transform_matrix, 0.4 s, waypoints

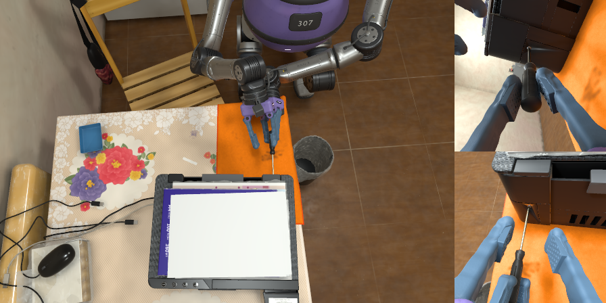R 660 -208 174, 78 16 -60, -7 -94 -34, 36. L 614 -174 83, 100 -8 0, -4 -52 -85, 15. Camera 1012 -321 1142, -32 0 -95, 7 100 -2
right matrix: 0.619 -0.069 0.782 0.660 -0.309 -0.937 0.161 -0.208 0.722 -0.341 -0.602 0.174; gripper: 0.036
left matrix: -0.066 -0.041 0.997 0.614 -0.852 -0.517 -0.078 -0.174 0.519 -0.855 -0.001 0.083; gripper: 0.015

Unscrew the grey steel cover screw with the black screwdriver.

right matrix: 0.619 -0.069 0.782 0.659 -0.309 -0.937 0.161 -0.207 0.722 -0.341 -0.602 0.174
left matrix: -0.067 -0.042 0.997 0.616 -0.852 -0.517 -0.079 -0.174 0.519 -0.855 -0.001 0.084; gripper: 0.000
